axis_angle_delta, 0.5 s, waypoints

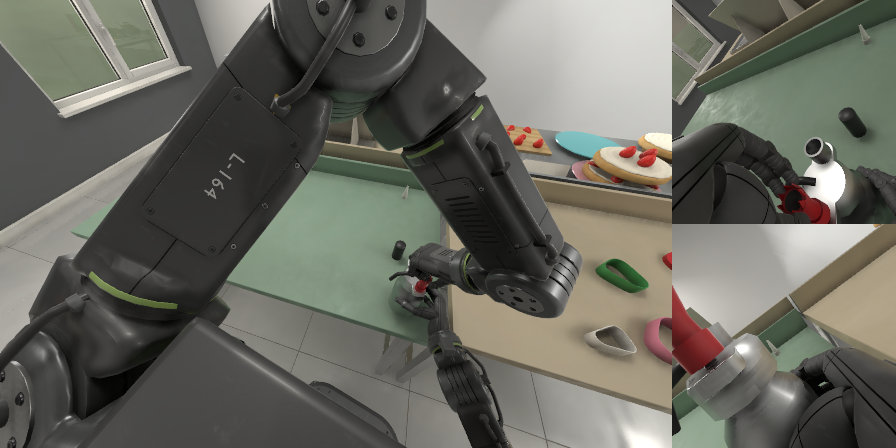R 420 -17 881, 34 92 -20, 94 -34 1, 66, tips 14 0 104, 18 78 105, 4 79 105, -10 79 102, -22 76 91. L 391 -29 1004, 0 0 -100, -56 -83 0, 20, tips 12 -23 105, 20 -56 105, 5 -55 105, -8 -34 55, -18 -32 50. Base. Head 27 48. Camera 121 33 1399, 60 30 -75, 45 -89 0

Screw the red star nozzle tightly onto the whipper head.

right position: 0.0 0.0 -0.4; rotation: -0.26 0.96 -0.11 0.7; gripper: 5.1; thumb: 0.0 5.1 -1.3; index: -0.1 -2.8 -0.2; middle: 0.0 -1.5 -0.1; ring: 0.0 -0.7 0.0; little: 0.1 -0.2 0.1
left position: 0.1 0.0 0.0; rotation: -0.01 0.00 -1.00 52.7; gripper: 0.0; thumb: 0.4 -3.6 -1.8; index: -0.3 1.8 -0.7; middle: -0.1 1.8 -0.9; ring: 0.0 0.0 -0.3; little: 0.1 -0.1 -0.3
base: 0.0 0.0 0.0
